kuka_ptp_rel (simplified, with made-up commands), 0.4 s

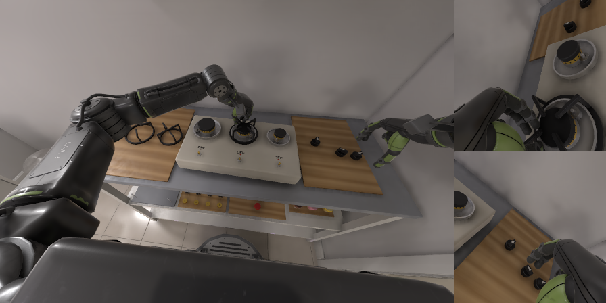R joints 91 93 -79 127 76 -69 37, 397 -374 201, 0 1 -100, 100 0 0, 78, tips 15 0 125, 24 93 125, 7 94 125, -10 41 65, -22 39 59. L joints 81 24 -79 88 67 -61 11, 562 2 131, 10 8 -99, -62 79 0, 15, tips 15 -32 124, 23 -61 125, 6 -61 125, -10 -41 62, -21 -39 57. Torso joints 435. Base. Camera 96 5 545, 59 6 -80, 10 -99 0

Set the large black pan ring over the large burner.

L: PTP_REL {A1 0.70, A2 0.12, A3 0.45, A4 0.20, A5 0.67, A6 -0.77, A7 -0.12}
L: GRIP(17.6)
L: SET_index({index_x 0.0, index_y -1.4, index_z -0.2})
L: SET_middle({middle_x 0.5, middle_y -1.9, middle_z 0.0})
L: SET_ring({ring_x 0.1, ring_y 0.0, ring_z 3.1})
L: SET_little({little_x -0.4, little_y 0.4, little_z 1.1})
